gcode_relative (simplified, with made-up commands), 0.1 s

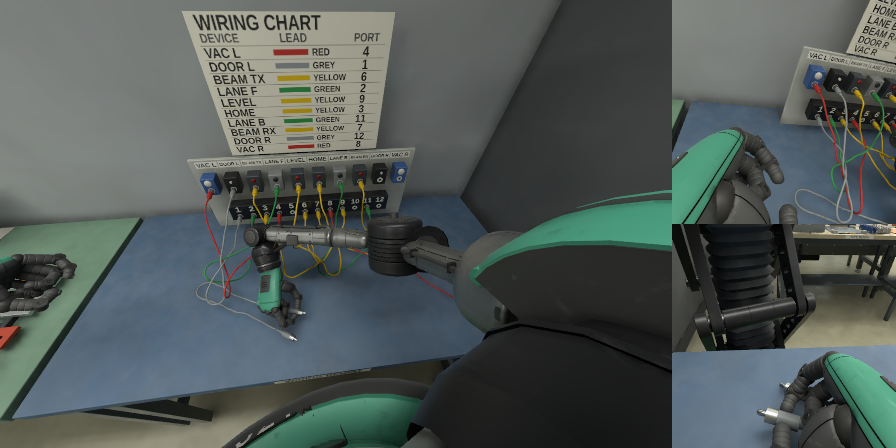R 329 -65 26, -38 -40 -83, -73 68 1, 2, tips 18 34 106, 19 57 108, 6 44 63, -10 41 57, -22 41 52. L 481 289 224, -22 -73 -65, -97 24 5, 11, tips 18 -28 106, 17 -65 108, 6 -43 74, -10 -40 66, -21 -39 60. Base. Head -28 45. Camera 79 -38 595, 61 -33 -72, -47 -88 1

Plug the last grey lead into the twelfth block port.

T1 G91 G1 X0.1 Y0.1 Z6.3 A0.0 B0.0 C0.0 S0.0
T2 G91 G1 X0.0 Y0.0 Z0.0 A0.0 B0.0 C0.0 S11.9
